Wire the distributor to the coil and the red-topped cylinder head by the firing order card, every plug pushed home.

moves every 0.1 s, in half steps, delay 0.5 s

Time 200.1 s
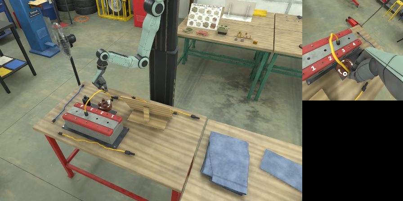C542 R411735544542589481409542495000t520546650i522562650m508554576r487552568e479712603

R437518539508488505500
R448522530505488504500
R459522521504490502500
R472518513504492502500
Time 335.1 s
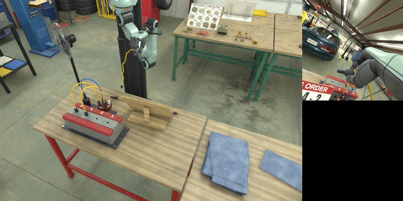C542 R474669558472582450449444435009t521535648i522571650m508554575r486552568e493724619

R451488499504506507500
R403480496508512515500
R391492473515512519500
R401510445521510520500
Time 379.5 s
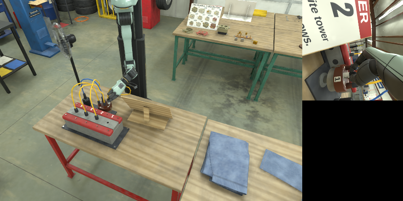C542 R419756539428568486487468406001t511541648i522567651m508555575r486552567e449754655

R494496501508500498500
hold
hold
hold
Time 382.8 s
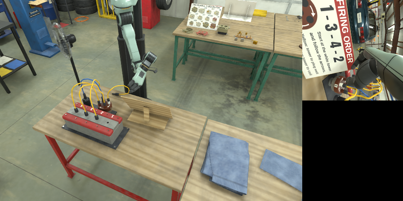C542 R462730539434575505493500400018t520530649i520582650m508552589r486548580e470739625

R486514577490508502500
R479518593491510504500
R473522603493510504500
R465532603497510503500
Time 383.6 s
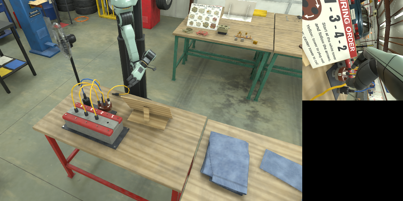C542 R457734560433574501485488402023t519527649i520585650m508552590r486548580e465748642

R450592539510516506500
R453598528512518505500
R460602520512518507500
R470592511513516509500
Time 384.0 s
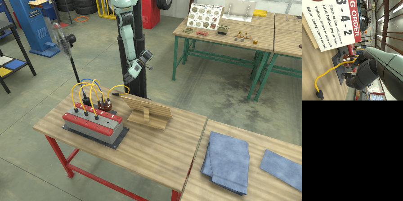C542 R448744580431573506477487403023t519527649i520585650m508552590r486548580e454755662

R479576505514514507500
R487556499512512505500
R493538496507508504500
R497518497505504503500
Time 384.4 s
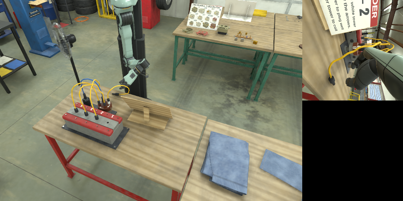C542 R436765589430568521465493407023t519527649i520585650m508552590r486548580e446756676

hold
hold
hold
R487508505497506495500
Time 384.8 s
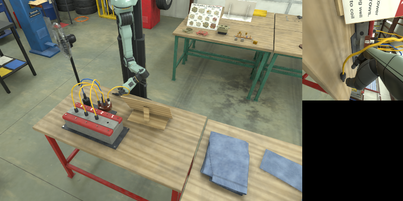C542 R432780590429561534456499410023t519527649i520585650m508552590r486548580e446756675

R473516508496512491500
R470518511498514490500
R474520510498514492500
R481520509496512493500
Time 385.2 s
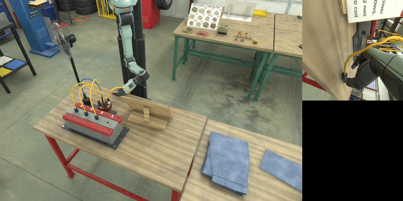C542 R432782590429560536455500411023t519527649i520585650m508552590r486548580e446756674

R489516507497510495500
R495514503
R498510500
R498506500
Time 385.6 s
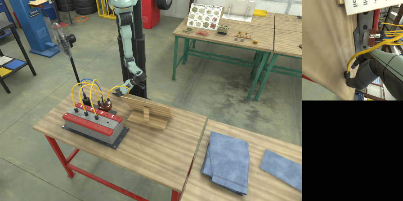C542 R427785592436565541447501415023t519527649i520585650m508552590r486548580e446756675

hold
hold
hold
Rt500504500i500496500
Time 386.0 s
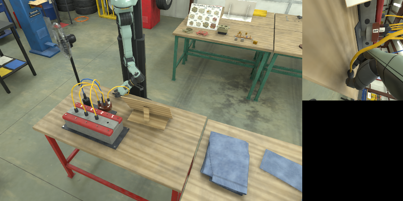C542 R425789594441568544442502419023t519527649i520585650m508552590r486548580e446756676

Rt500506500i501495500
Ri501495500
Rt500505500i501494500
Rt500504500i500495500
Rt500504500i500495500
Rt500504500i500495500
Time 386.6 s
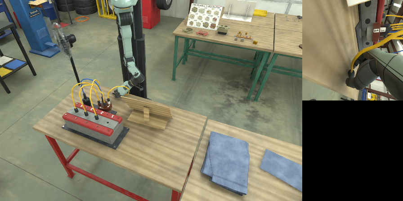C542 R425789594441568543442502418022t519527649i520585650m508552590r486548580e446756676

Rt500505499i500494499
Rt502518494i503481493m500500497r500500497
R500502500t503531488i505469487m501500496r500500496
Rt504535486i507466485
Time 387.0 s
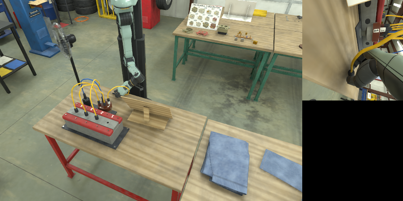C542 R425789594441568543442502418012t520534649i521578650m508552589r486548580e446756676

Ri501466484m500500496r500500496
R502512501i494469485m500500496
Rt511529489i503468485m500500496r500500497
Rt509528490i504470487m500500496r500501497
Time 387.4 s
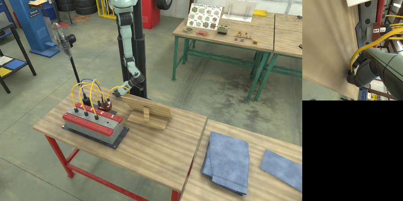C542 R425789594441568543442502418008t520536649i521575650m508552589r486548579e446756676

Rt507529489i503469486m500500496r500501497
Rt506531488i506468486m500500496r500501497
hold
Rt505532488i504467485m500501498r500501498
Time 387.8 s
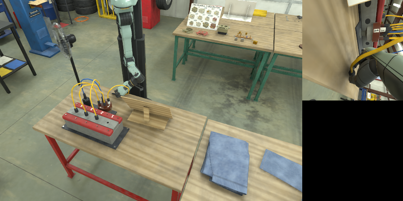C542 R425790594440568543442501418006t513538648i523574650m508552583r486548574e446756676

R500498500500500498500t505532487i505466484r500501498
R500490500495502497500t505533487m500501499r500501498
R500478500490504494500t505533487i505465484r500501499
R500466498486506491500
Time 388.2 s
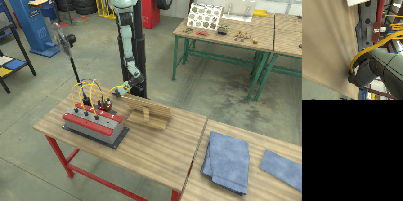C542 R425790594441568543442502418007t515537648i523574650m508553578r486549570e446756676

R501454496480510486500
R502444489473514480500
R504440483468516477500
R509440475465516475500
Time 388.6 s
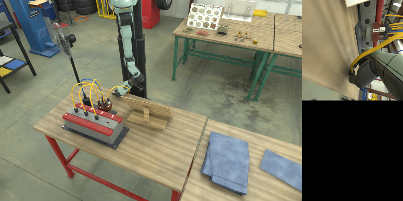C542 R425789593442569543442501419006t512538647i524573650m508554576r486551568e445756676

R511442469465516473500
R514446464465516473500t512528490i504469485
R515450459465516473500t512521494i503476490m500501498r500501499
R516450455464516471500t511514498i501483494r500501498
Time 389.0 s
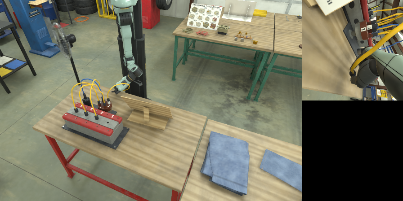C542 R425780592453581534436495424005t506539646i523572650m508554576r486551567e445756677

R517452451466518469500t510512498i500486495r500501499
R519456448468518469500
R520458446468518471500t507517496i502483494m500500501r500500501
R518458444468518469500t506521494i503480492
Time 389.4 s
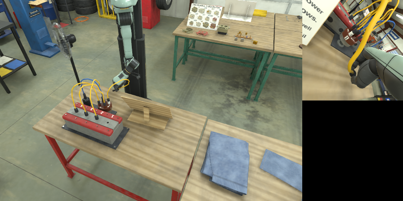C542 R429767584474596514425490434004t505539646i523572650m508554576r486551567e446756673

R518458444467518467500t506524493i503478491
R516462445470518468500t506527491i503474489
R514464445470518468500t507530489i503472487
R509462442470520468500t509533488i506468485
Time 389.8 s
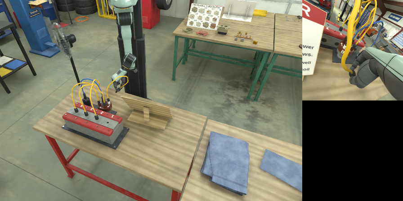C542 R434757572498599490415493448008t510536648i522572650m508555574r486552566e448755665

R500458440475522471500t510534488i506467484
R481448437483524481500t512531489i502469485
R461440431492524492500t515531490i503470485
R450440430497526497500
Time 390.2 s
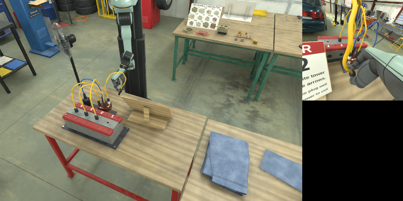C542 R438748559518592466408503461007t508537647i521572649m508555575r486552567e448754657

R452444427498528500500
R471452414501532504500
R492464405503534505500t518531489
R502482405501532506500
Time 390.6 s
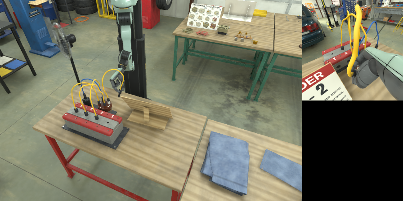C542 R438737544528579445405516475003t502540645i524569649m508555575r486552567e448752646

R502498413502530508500
R498506420501528506500
R495512425499524502500
R491518428498522500500t519531490
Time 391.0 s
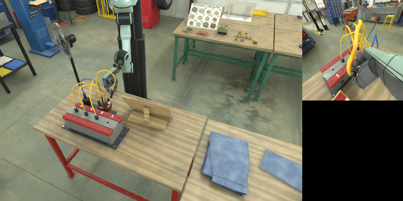C542 R428725527516578440402517496003t501540645i524569649m508555575r486552567e448742624

R493528436500522498500
R498538447500522498500
R498544457501520498500
R497550470501520498500
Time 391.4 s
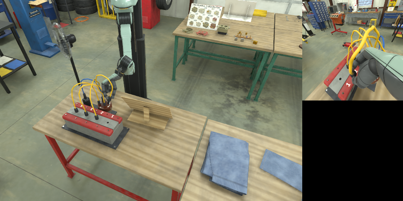C542 R427723507499580440403513520003t502540645i524569649m508555575r486552567e452729606

R493558481502518500500t520531489
R494552491502512500500
R495536497502508500500
R498518500
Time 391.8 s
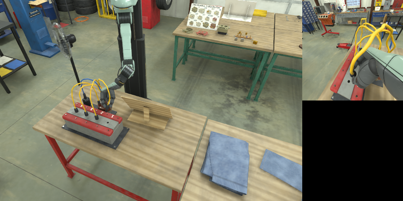C542 R425729493489580441408514537003t502540645i524569649m508555575r486552567e454718596

hold
Rt519528491i503475488
Rt518521495i501482492m500500499r500500499
Rt517515498i501488496
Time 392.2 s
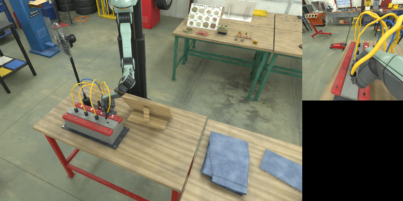C542 R423740488482581444414514549004t503539646i524569649m508555575r486552567e454712591

Rt512516497
Rt506518496i503485495m500500501r500500501
Rt501518495i502484494
Rt500518495i502483494
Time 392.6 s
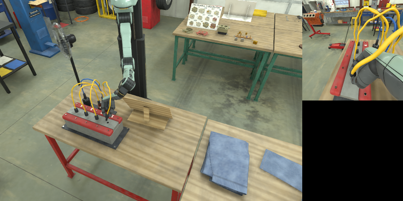C542 R423743488481581444415514550005t505538646i523569649m508555575r486552567e454711591

Rt500519494i503482493
Rt501519494i503481493
Rt502520494
Ri502481493
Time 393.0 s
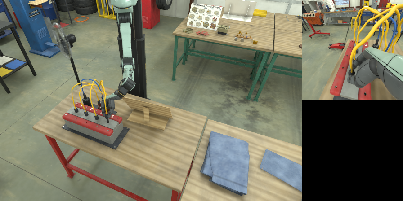C542 R423743488481581444415514550009t517535649i522573650m508555574r486552566e454711591

Rt504520494
Ri502480492
Rt505521494
R498500500500502498500i502479492
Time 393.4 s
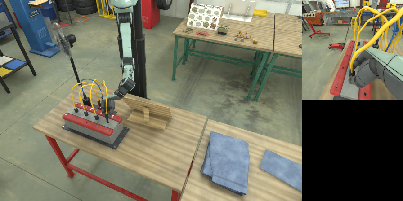C542 R423743488481581444415514550008t512536648i523572650m508555575r486552567e454711591

R498504499501504494500
R495508495502508489500t506520494
R495508495503512487500
R497508497503510487500t507524493i501477491
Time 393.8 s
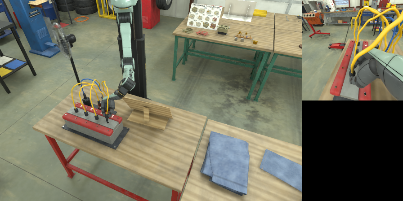C542 R423743488481581444415514550007t510537647i524572650m508555575r486552567e454711591

R498506499500506492500t509527491i502474488
Rt509526492
Rt509519495i503480492m500500499r500500499
Rt510513498i503486495
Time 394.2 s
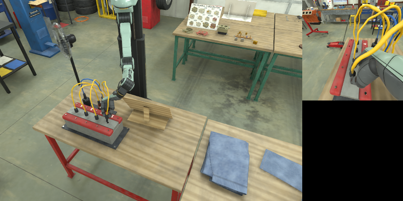C542 R422744487482582445417518553006t508538647i525571649m508555575r486552567e453709589

hold
Rt509515497m500500501r500500501
hold
hold
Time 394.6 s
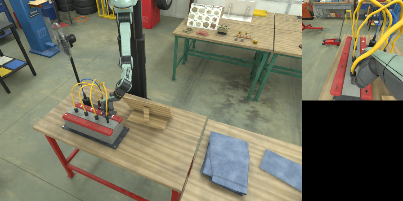C542 R422745487485583447421522558006t505538646i521571649m508555575r486552567e452705587

hold
R501498498
R503498495
R501500496
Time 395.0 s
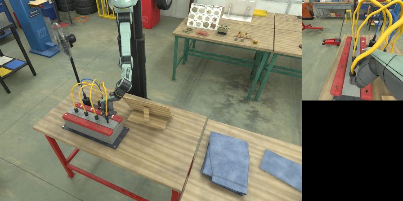C542 R422745487485583447421522558008t508536648i523571649m508555575r486552566e452705587

hold
R500502500
R500504500
R500506500
R500506500i501487495
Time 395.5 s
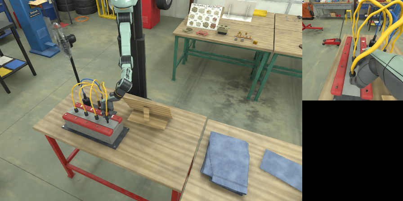C542 R422745486485583447421522558008t508536647i523571649m508555576r486552567e452705587

R500508500502500500500t507520495i502484494m500499500
Rt507524493i503480492
Rt507527491i503477490
Rt507530489i502474488
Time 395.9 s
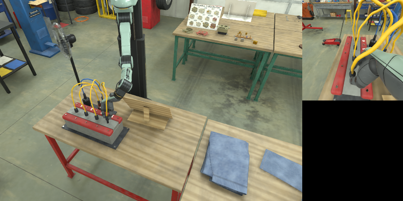C542 R422746486485583447421522558008t509536647i523571649m508555576r486552567e452704587

Rt508533488i502472487
Rt510532488i500471486
Rt518530490i498472486
R499502502i501471486
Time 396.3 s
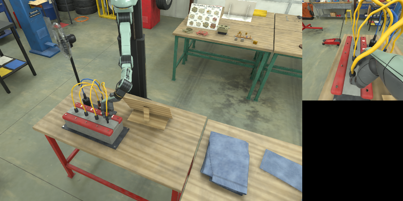C542 R422746486485583447421522558007t509536647i524571649m508554576r486552567e452704586

Rt521532490
R501502504t522534489i504470486
R499502506
R499502506t521535488i504469485
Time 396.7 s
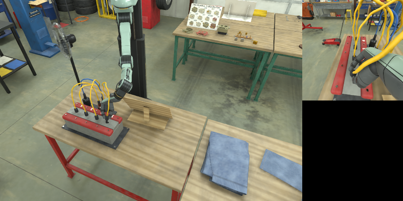C542 R422746486485583447421522558000t501542644i526568648m508554576r486552567e452704586

R499504506
hold
R500506502
R500508500
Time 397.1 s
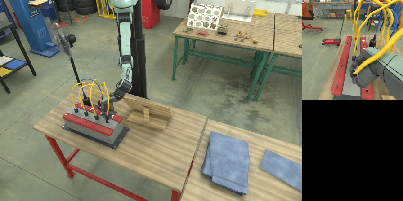C542 R422746486485583447421522558001t501540645i524568649m508554576r486552567e452704587

hold
hold
R504504501
R506502501
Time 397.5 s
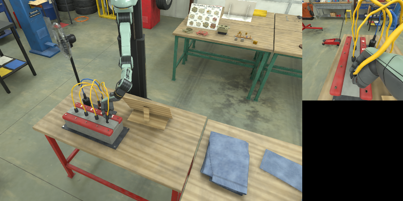C542 R422746487485583447421522558002t501539646i523567649m508554576r486552567e452706587

R510502500
R513502501
R511502502
hold
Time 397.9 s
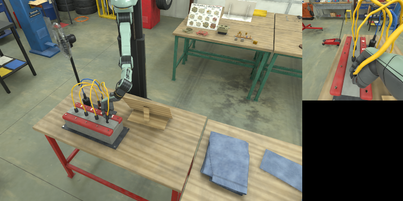C542 R422746487485583447421522558002t501539646i523567649m508554576r486552567e452706587

R504504501
R504506499
hold
hold
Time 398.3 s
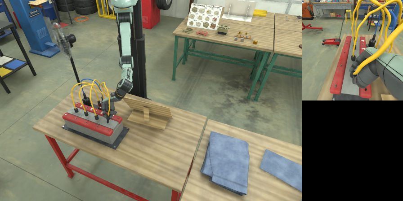C542 R424746487484583447421522558002t501539645i523567649m508554576r486552567e453705587

R502500500
R500496500
R495494497
R489496496t521534489i504471486
